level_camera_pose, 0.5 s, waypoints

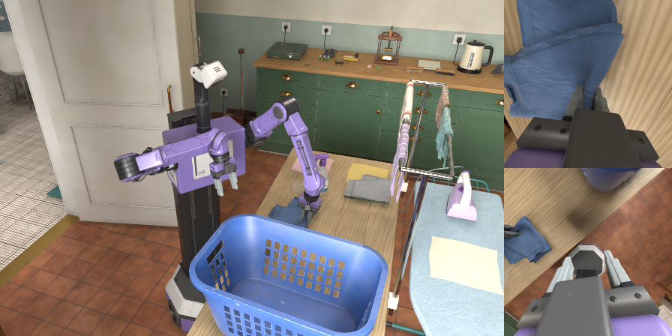R -102 951 1371, 16 97 -18, -76 0 -65, 60. L 239 1212 1509, -11 99 5, 88 12 -46, 21. Base. Camera 2032, 0 53 85, 100 1 0
R474738593516597482424500435060 L560803627489599505588512454021 B500500500

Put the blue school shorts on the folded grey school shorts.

L559803628489599505588512454012
